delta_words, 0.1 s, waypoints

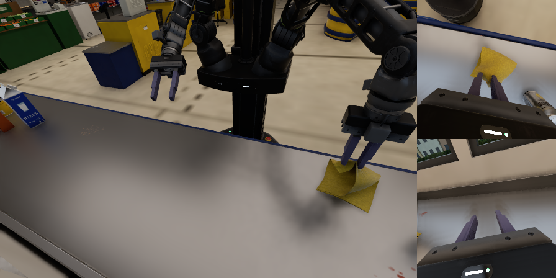R -176 295 545, -14 47 -87, -99 0 16, 50. L 332 407 325, -1 100 -3, 90 0 -44, 24. Camera 1329, -7 67 74, 100 10 0

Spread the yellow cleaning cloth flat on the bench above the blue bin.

R right 0 L left 21 up 44 away 1 tipnear 3 cw 2 tipleft 1 close 9
